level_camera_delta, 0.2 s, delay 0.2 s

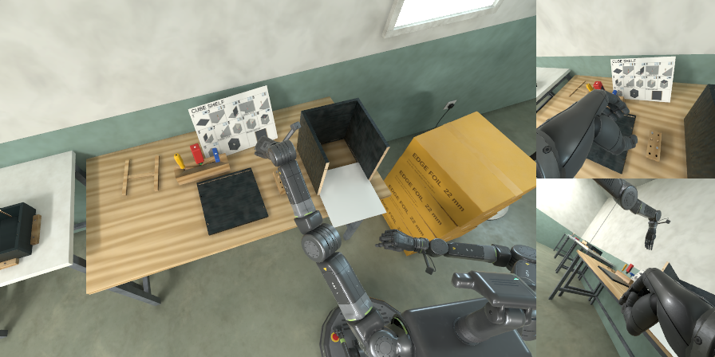R 460 1207 377, -72 68 12, -65 -73 20, 0, tips 21 44 80, 18 48 125, 6 43 75, -10 40 66, -23 39 60. L 6 884 655, 25 91 34, 80 0 -59, 43, tips 15 -18 124, 21 -76 126, 4 -76 125, -13 -76 122, -27 -79 109. Base. Camera 2033, -1 86 51, 100 2 0

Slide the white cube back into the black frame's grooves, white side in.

R500500500t501500500i500500500m500500500r500500500l500500500 L500500501500500500501t500500500m500500500l500500500 B539605355
